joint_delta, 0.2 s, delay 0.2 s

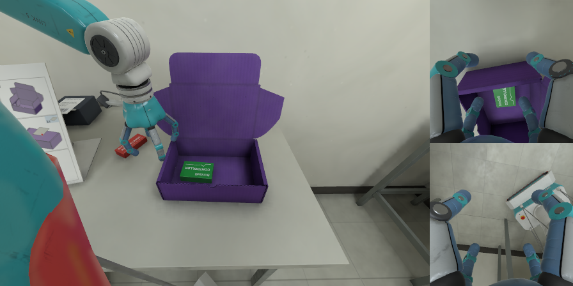R joints 38 103 -113 133 27 -32 -25, 105 -470 75, 0 0 -100, -13 99 0, 102, tips 0 -58 123, 57 0 123, 0 58 123, -57 0 123. L joints 27 81 -64 131 -123 67 136, 261 366 108, 2 1 -100, 27 96 1, 84, tips 0 50 123, 46 0 123, 0 -48 123, -46 0 123. Torso joints 580. Base. Head 42 42. Camera 137 56 381, 55 50 -67, 67 -74 0

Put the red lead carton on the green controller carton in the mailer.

Rt500500500i501500500m500500500r500500500 L412633473430537285225504t500501500i504500500m500497500r496500500 B500500500
